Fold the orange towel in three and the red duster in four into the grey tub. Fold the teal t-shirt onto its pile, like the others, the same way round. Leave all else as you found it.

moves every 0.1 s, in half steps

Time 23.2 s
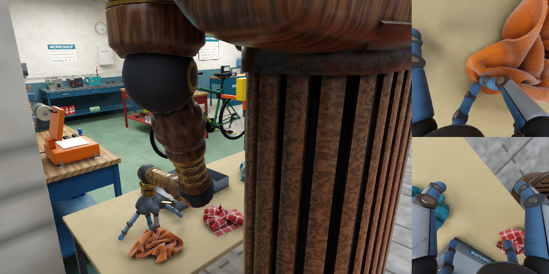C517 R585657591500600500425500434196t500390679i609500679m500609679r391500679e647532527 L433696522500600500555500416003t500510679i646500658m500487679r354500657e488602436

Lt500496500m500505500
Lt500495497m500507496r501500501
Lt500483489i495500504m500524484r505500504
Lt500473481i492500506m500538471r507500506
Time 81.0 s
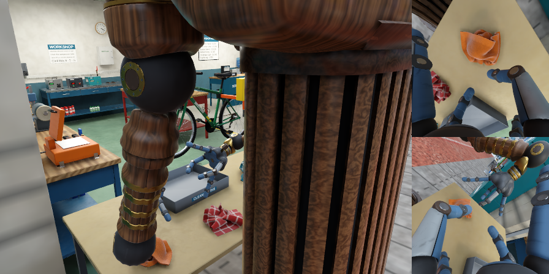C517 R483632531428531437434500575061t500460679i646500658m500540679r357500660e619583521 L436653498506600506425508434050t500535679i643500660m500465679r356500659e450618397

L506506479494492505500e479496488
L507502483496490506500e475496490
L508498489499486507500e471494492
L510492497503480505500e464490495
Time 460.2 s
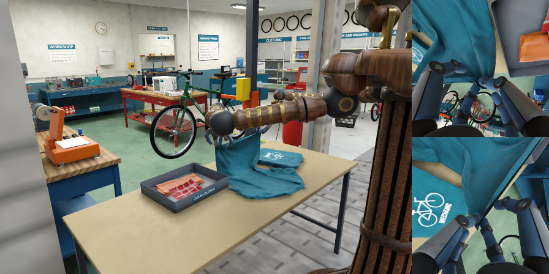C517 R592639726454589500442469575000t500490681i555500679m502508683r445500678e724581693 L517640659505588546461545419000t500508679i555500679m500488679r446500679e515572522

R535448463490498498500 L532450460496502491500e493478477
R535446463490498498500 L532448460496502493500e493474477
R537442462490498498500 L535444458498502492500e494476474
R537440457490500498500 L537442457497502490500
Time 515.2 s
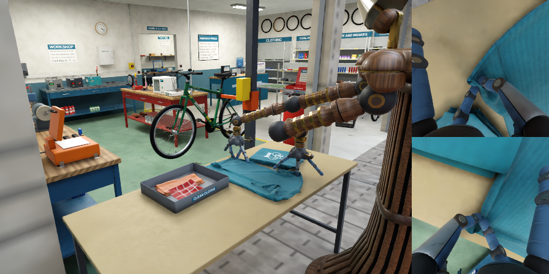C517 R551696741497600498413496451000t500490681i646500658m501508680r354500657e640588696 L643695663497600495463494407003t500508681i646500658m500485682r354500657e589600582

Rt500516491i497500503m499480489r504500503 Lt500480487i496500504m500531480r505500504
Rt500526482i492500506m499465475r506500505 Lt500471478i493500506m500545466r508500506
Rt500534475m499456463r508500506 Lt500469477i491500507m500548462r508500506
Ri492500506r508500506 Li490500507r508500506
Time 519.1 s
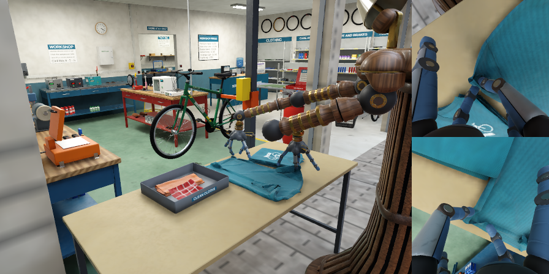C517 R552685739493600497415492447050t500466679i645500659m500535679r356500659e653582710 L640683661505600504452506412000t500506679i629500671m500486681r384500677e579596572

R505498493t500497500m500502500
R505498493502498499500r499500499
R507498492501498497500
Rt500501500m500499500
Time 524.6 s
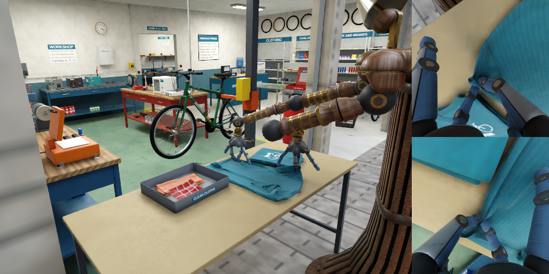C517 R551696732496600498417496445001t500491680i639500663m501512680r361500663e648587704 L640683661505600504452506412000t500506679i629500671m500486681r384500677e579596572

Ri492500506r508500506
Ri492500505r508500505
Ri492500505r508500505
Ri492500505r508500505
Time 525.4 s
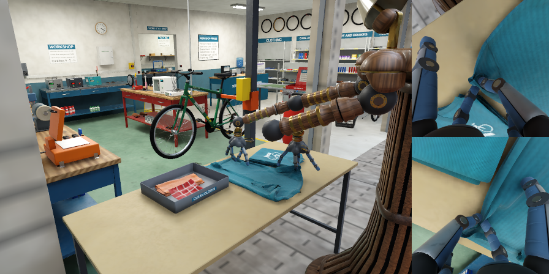C517 R552696732496600498417496445001t500492681i620500675m501512680r379500674e648587704 L640683661505600504452506412000t500506679i629500671m500486681r384500677e579596572

R502480495504500498500r506500503 L494476492503506496500
R502468495504498500500 L489466487505508496500
R503460496507498501500 L488458484505510496500
R504462498507496501500 L484460481506512495500
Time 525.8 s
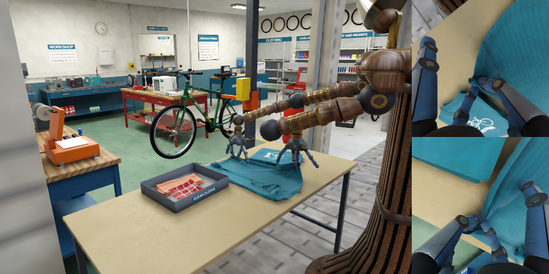C517 R551690732497600502417498444001t500492681i616500677m501512680r384500677e651584708 L638676659508599507447510416000t500506679i629500671m500486681r384500677e575594567

R500468496506496499500 L480468478506512495500e473484464
R496476493506498499500 L476474474506510495500
R492478488504498500500 L472476471506508495500
R490482485504496498500 L469478468506508495500
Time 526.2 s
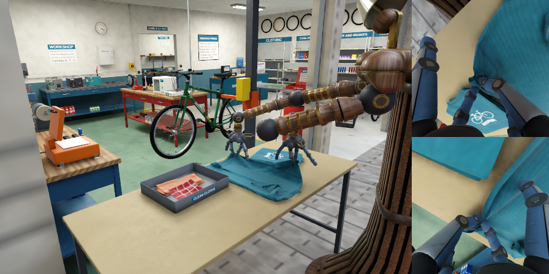C517 R550685731497600506418501442001t500492681i616500677m501512680r384500677e651581710 L632670654513599511441517421000t500506679i629500671m499486681r384500677e569591557

R488484484504496498500 L468482467506510495500
R485488483504498500500 L465488466508510494500
R485492483504498500500e474494479 L465492466508508494500e482498440
R487494482 L468496467506506495500
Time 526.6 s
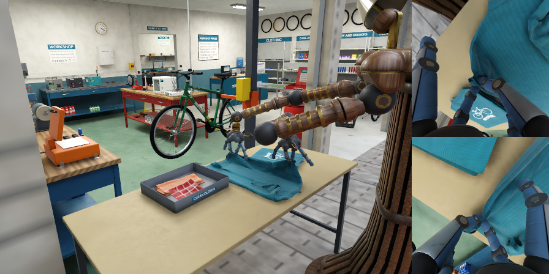C517 R547683728497600509420503440001t500492681i616500677m500512680r384500677e648579708 L625667647518597516437524426000t500506679i629500671m499486681r384500677e564591544

R488496484504498498500 L468500467505506496500
R488500484504496498500 L468506467505506496500
R487498482 L467508465505506497500
R488498484502498499500 L467508465505506497500
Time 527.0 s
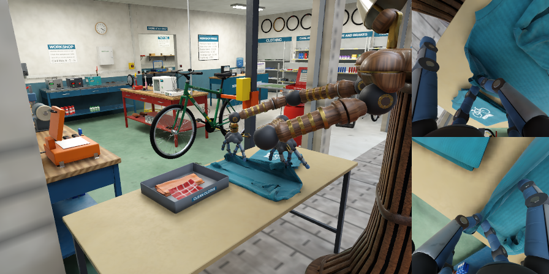C517 R544683725498599510421505439001t500492681i616500677m500512680r384500677e644579704 L617668640522596519434529430000t500506679i629500671m499486681r384500677e562592531

R487498482504498500500 L468508467505506497500
R488498484504498500500 L468510467506506495500e498504445
R488498484502498499500 L470512466506506495500
R488500484502498499500 L471514468505506497500
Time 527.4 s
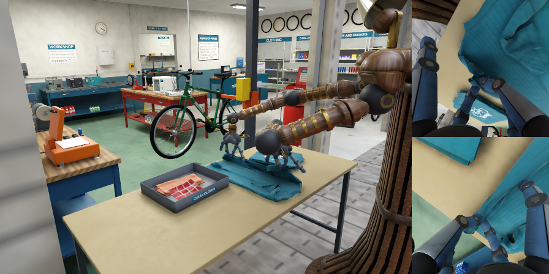C517 R540683722499599512422507438001t500492681i616500677m500512680r384500677e640579701 L610670633526594523432534435000t500506679i629500671m499486681r384500677e561594518

R488502484504498498500 L472518469505504496500
R490504485504496498500 L472522471506502495500
R490506485 L472524471506502495500
R490506485504498500500 L472526471506502495500
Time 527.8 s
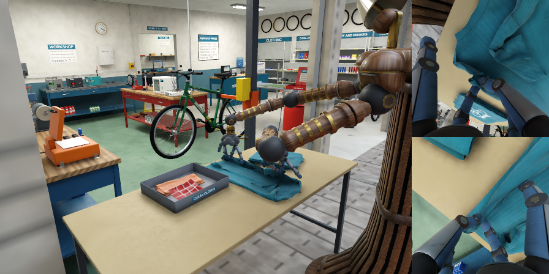C517 R537685719500599514424509436001t500492681i616500677m500512680r384500677e637580696 L604675627530592526432540439000t500506679i629500671m499486681r384500677e563597507

R490506485504498500500 L475528472506502495500
R491508487504498498500 L478530473506502495500e511514463
R491508487 L476530474505500496500
R494508487502500499500 L478528477505500496500
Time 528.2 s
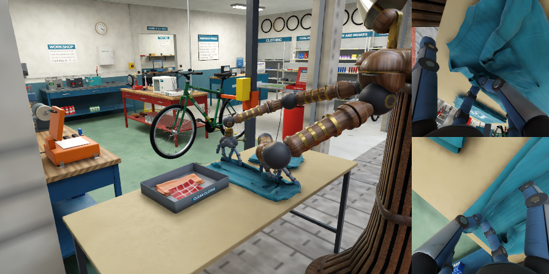C517 R535687716500599516424511436001t500492681i616500677m500512680r384500677e633582691 L598682621534589530433545441000t500506679i629500671m499486681r384500677e566601498

R496508491502500499500 L483526479505500496500
R496506493 L490522485505500496500
R499502494 L492516488503500496500
hold
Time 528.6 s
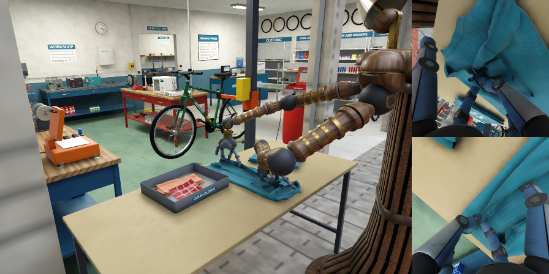C517 R533689715501599517424512436001t500492681i616500677m500512680r384500677e630583687 L595687618538587532435550443000t500506679i629500671m499486681r384500677e569604493

hold
hold
hold
L502500499
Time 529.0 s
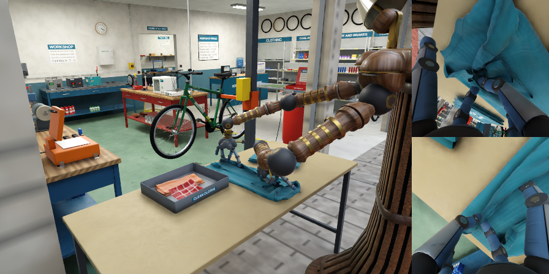C517 R533689715501599517424512436001t500492681i616500677m500512680r384500677e630583687 L595687618538587532435550443000t500506679i629500671m499486681r384500677e569604493

R504496500 L503500501
hold
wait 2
L502498499
hold
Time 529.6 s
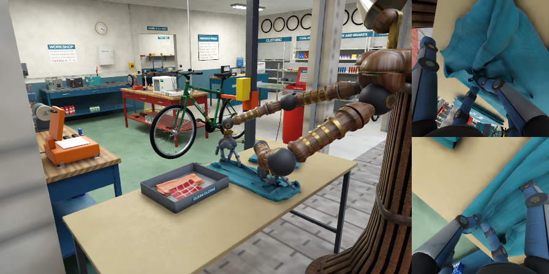C517 R533689715501599517424512436001t500492681i616500677m500512680r384500677e630583687 L595687618538587532435550443000t500506679i629500671m499486681r384500677e569604493

R504500498499500498500 L502500499
R499504494 L502504499502500499500
R497506488498498496500 L501508497
R497506488498498496500 L500508496
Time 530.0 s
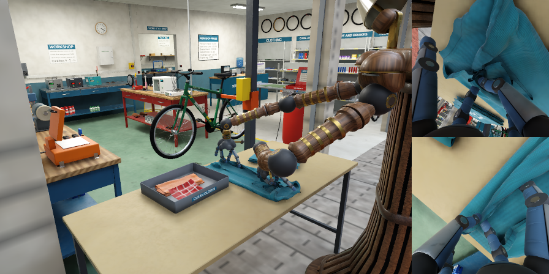C517 R532690714503599515425513435001t500492681i616500677m500512680r384500677e627585682 L595689618538586533435551443000t500506679i629500671m499486681r384500677e570605493

R500504491 L501506497501500502500
R504500494500500500500
hold
hold
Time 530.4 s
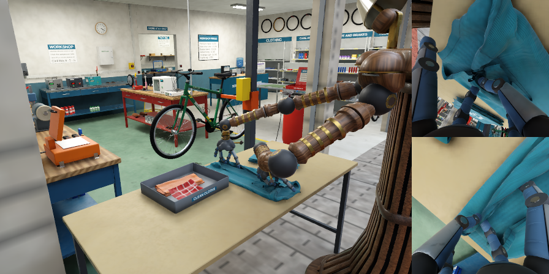C517 R531691713504599515425513435001t500492681i616500677m500512680r384500677e624586675 L595689618538586533435550443000t500506679i629500671m499486681r384500677e570606492

L502500499
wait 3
L502500499
hold
hold
L502498499
Rt500520486m500472481
Rt500490501m500507501
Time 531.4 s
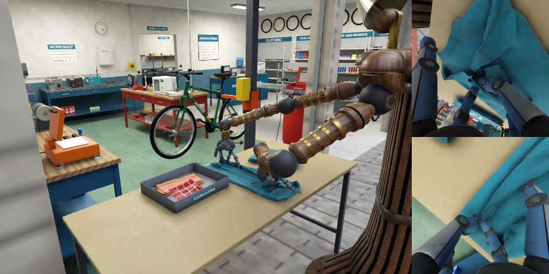C517 R531691714504599515425513435001t500492681i616500677m500512680r384500677e624586676 L595690618538586533435550443000t500506679i629500671m499486681r384500677e570606492

hold
Rt500490500m500507501
Rt500490500m500507501
Rt500495498m500507500
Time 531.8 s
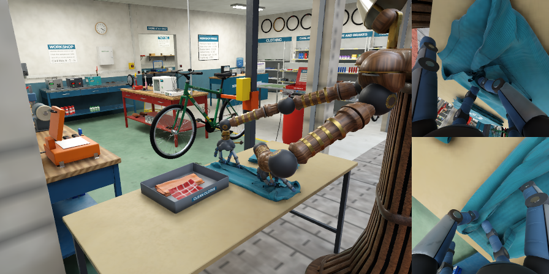C517 R531691714504599515425513435019t500480680i616500677m500518680r384500677e624586676 L595690618538586533435550443000t500506679i629500671m499486681r384500677e570606492

Rm500507500
Rm500507500
Rm500507500
Rm500507500
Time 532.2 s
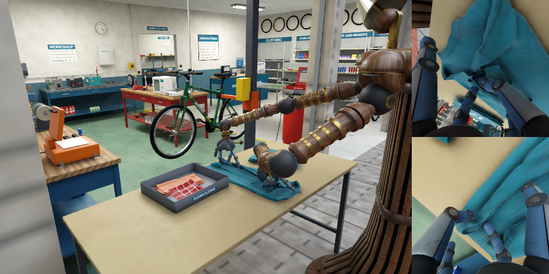C517 R531691714504599515425513435029t500478679i616500677m500526680r384500677e624586676 L595690618538586533435550443000t500506679i629500671m499486681r384500677e570606492

Rm500507500
Rm500507499
Rm500507499
Rm500507499
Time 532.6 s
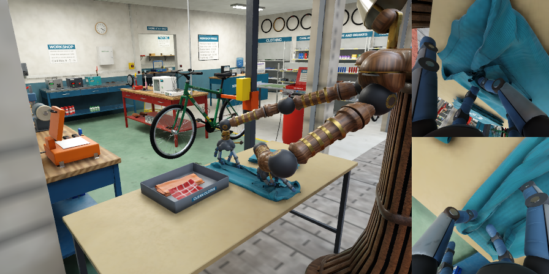C517 R531691714504599515425513435037t500478679i616500677m500534679r384500677e624586676 L595690618538586533435550443000t500506679i629500671m499486681r384500677e570606492

Rm500509500
Rm500508500 Lt500503498m501505496
Lt500510501m501493501
hold
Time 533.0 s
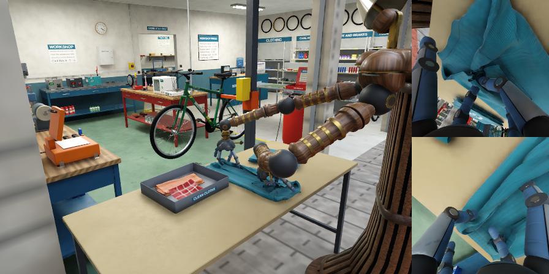C517 R531691714504599515425513435046t500478679i616500677m500543679r384500677e624586676 L595690618538586533435550443004t500510679i629500671m499486680r384500677e570606492

Lt500510500m501493501
Lt500510500m500493501
Lt500510499m500492500
Lt500508500
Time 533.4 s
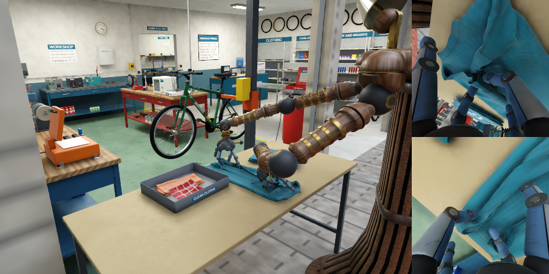C517 R531691714504599515425513435047t500478679i616500677m500544679r384500677e624586676 L595690618538586533435550443026t500523679i629500671m500477682r384500677e570606492

Lm500493500
Lm500493500
Lm500493499
Lm500493499
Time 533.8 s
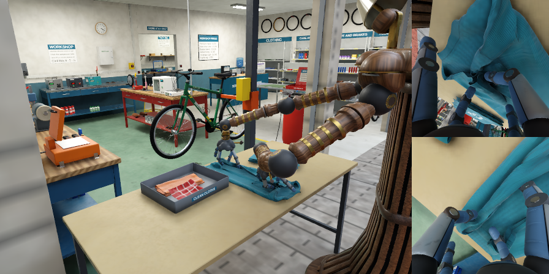C517 R531691714504599515425513435047t500478679i616500677m500544679r384500677e624586676 L595690618538586533435550443038t500527679i629500671m500469681r384500677e570606492

Lm500493499
Lm500496498
R510486497498500501500 L499490498
R510468497 L497474495498500501500
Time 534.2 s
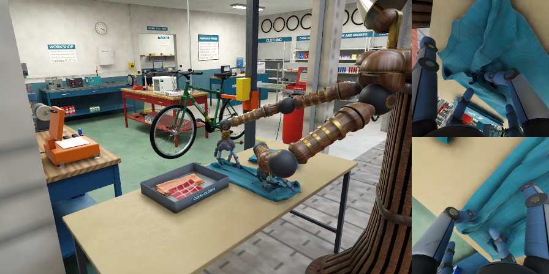C517 R531691713504599515425512435047t500478679i616500677m500544679r384500677e625585677 L594689618538586533435550443044t500527679i629500671m500463679r384500677e570606492

R512452497499500503500 L495460494
R513448496497500504500e523466551 L494454492499500503500e486470498
R513446498497500504500 L494452492497500504500
R508446498497500504500 L491452491
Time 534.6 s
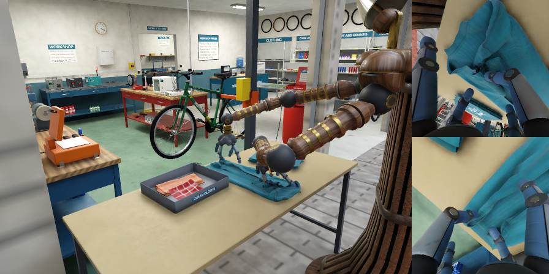C517 R533680713501599514425510435047t500478679i616500677m500544679r384500677e631577691 L592679616536588532434548442044t500527679i629500671m500463679r384500677e567599490

R507454496497500504500 L493460490498500501500
R505472497 L496478495
hold
hold
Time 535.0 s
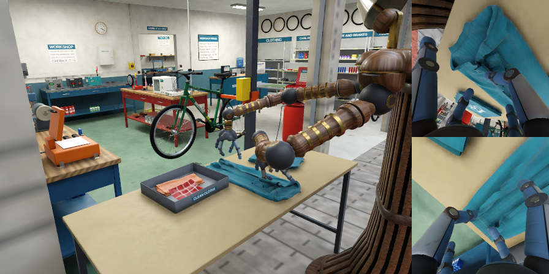C517 R533674713500599513425509435047t500478679i616500677m500544679r384500677e634574696 L591674615535588531434547442044t500527679i629500671m500463679r384500677e566596489

hold
L504498498
Rt500495500i516500492m500499500r484500492 Lt500503500i509500493m500501500r484500492
R518488496498504501500t500493500i530500481m500493500r470500481 L499490494496494502500i517500486m500504500r470500481
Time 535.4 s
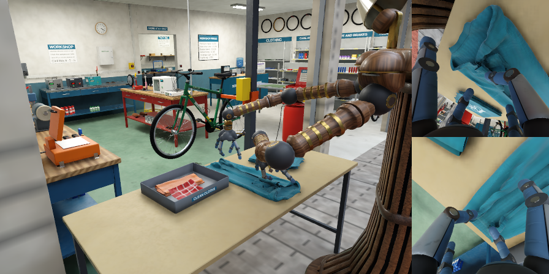C517 R533674713500599513425509435048t500477679i619500675m500544679r381500676e634574696 L591674615536588531434547442045t500528679i630500671m500463679r381500676e566596489

R538476490497510504500m500488500 L492480488492488502500
R560462486497518504500i516500488m500488500e551474559 L489466481487480502500m500504500
R577450480495524504500t500503498i505500496m500495498r495500496e562468568 L485456478483474502500m500505500r494500495
R584448476493526504500t500499500i502500498m500501500r498500498e572470565 L483454475481470503500t500496498i506500495m500505498r499500499
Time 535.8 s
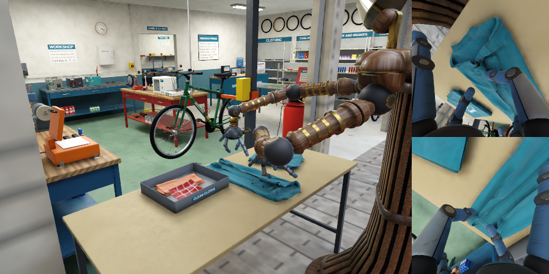C517 R545667710498599512417505445042t500472679i645500658m500533679r355500658e647568710 L588668611530591528443541429042t500530679i640500663m500468679r355500658e564590487

R586452476491526504500t500500499m500498499 L481460474481470503500t500499500i506500495m500501500r499500499
R583460475491526504500t500507497i496500503m500486495r502500502 L478468473481470503500t500501500m500500501
R581468474493526504500t500516492i493500506m500474488r504500503e567490541 L479472475481472503500t500502501m500500501e486462507
R579480470492528502500t500519490i492500506m500471485r507500505e561494533 L478480477484472503500e487466506
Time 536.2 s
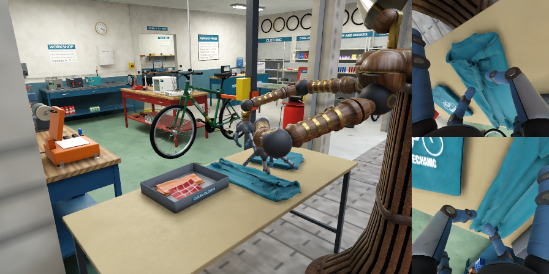C517 R563658704495600508407499462023t500479675i642500660m500521674r358500661e665563723 L583660605522595521461528412040t500530679i646500658m500469679r354500657e561582487

R579488470492528502500t500491504i498500502m500508505r504500504e556498528 L478490477484470503500
R578494468493528499500i506500495r493500494 L477496476486468503500
R577498467493528499500m500520511 L477498476487466502500
R574500466493530499500 L477498476490466503500
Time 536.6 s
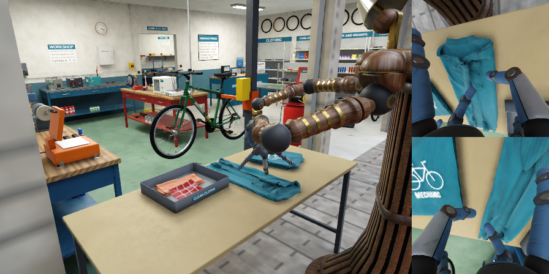C517 R579657697495600504402496483036t500472679i644500659m500527678r356500660e679563729 L577659600516598515484518403040t500530679i646500658m500470679r354500657e560578485

R574500466492530497500r498500498e547510515 L477498476490468503500
R574498464492528497500e546508513 L477498476490468503500
R571498463492528497500e546512511 L475500477488468503500
R567500465493528499500e542512508 L479500479490468503500
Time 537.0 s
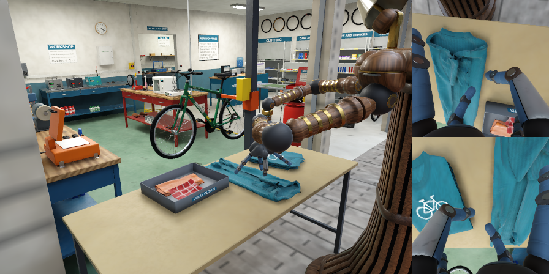C517 R595656689496600500400496506039t500470679i645500658m500529679r354500658e692565732 L571659595511599511509510401040t500530679i646500658m500470679r354500657e561577483

R560500468493526499500 L481500480490472503500
R547498473495520498500 L485498483492478502500
R534498479496514497500 L489498487494484501500
R520500486497508499500 L494498492496490502500
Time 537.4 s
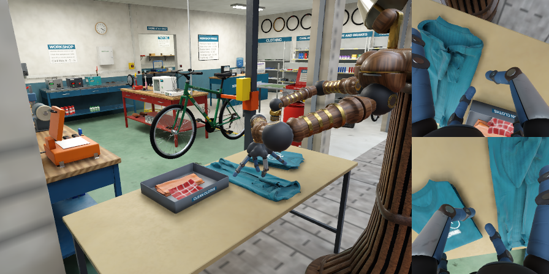C517 R606656683496600497403497522039t500470679i645500658m500529679r354500658e700568734 L568659591508599507527504404040t500530679i646500658m500470679r354500657e561576483

hold
hold
L502500499
hold
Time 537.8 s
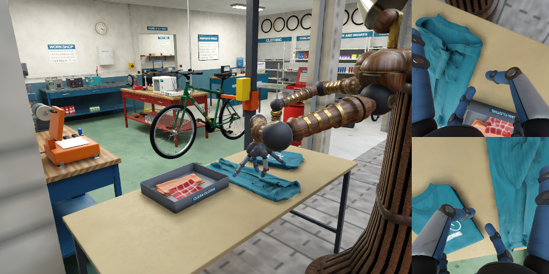C517 R607657683496600496403497523039t500470679i645500658m500529679r354500658e701568734 L567659591507600506528504404040t500530679i646500658m500470679r354500657e560576483

hold
hold
R499500498
hold
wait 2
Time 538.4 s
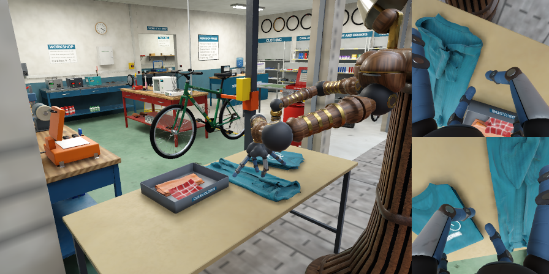C517 R606657683496600496403497523039t500470679i645500658m500529679r354500658e700568734 L567659591507600506528504404040t500530679i646500658m500470679r354500657e560576483

B501504494
B503515481
B506528465
B508539451
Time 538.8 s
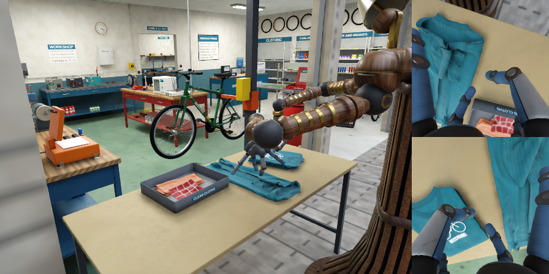C517 R611657684495600496405497531039t500470679i645500658m500529679r354500658e706568729 L565659596508600505521504402040t500530679i646500658m500470679r354500657e552576487

B510547441
B512551435
B513552434
B512549437
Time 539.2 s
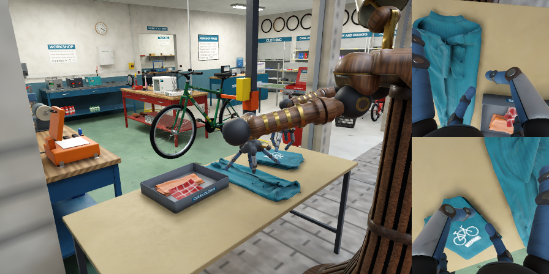C517 R621657683495600498413497549039t500470679i645500658m500529679r354500658e724568709 L559659605509600504501504400040t500530679i646500658m500470679r354500657e526576501

B510543443
B508534454
B505523470
B502511486
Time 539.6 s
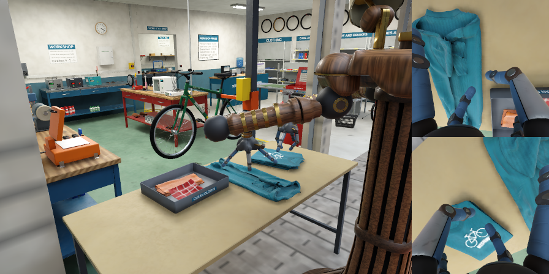C517 R628657682495600498419497559039t500470679i645500658m500529679r354500658e734568693 L556659612509600503489504401040t500530679i646500658m500470679r354500657e509576515

hold
hold
hold
hold
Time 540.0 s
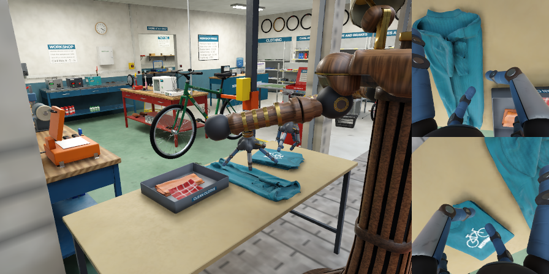C517 R629657682495600498420497559039t500470679i645500658m500529679r354500658e735568693 L557659613509600503489504401040t500530679i646500658m500470679r354500657e509576516

R498498496
hold
hold
hold
hold
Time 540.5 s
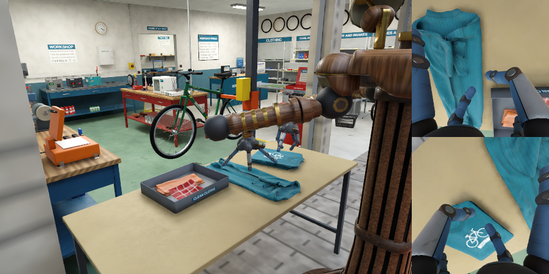C517 R628657682495600498420497559039t500470679i645500658m500529679r354500658e735568693 L557659613509600503489504401040t500530679i646500658m500470679r354500657e509576516

R503506479500502500500t500497500m500504500 L512506488500496500500t500503500m500497500
R502514454 L524512477499492503500
R503522434501504497500 L535520467499486503500
R503526420501506497500 L545524460499484503500
